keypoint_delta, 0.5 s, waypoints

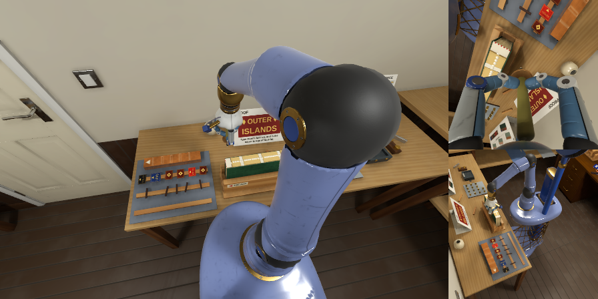R 13 505 428, -3 100 7, -17 -8 98, 11, tips 0 -15 132, 11 6 131, -11 6 132. Base. Head -10 54. Camera 1596, 0 81 59, 100 0 0

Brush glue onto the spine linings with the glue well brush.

R470545603494499520497499500t500515487i488490490m516489487 B500500500
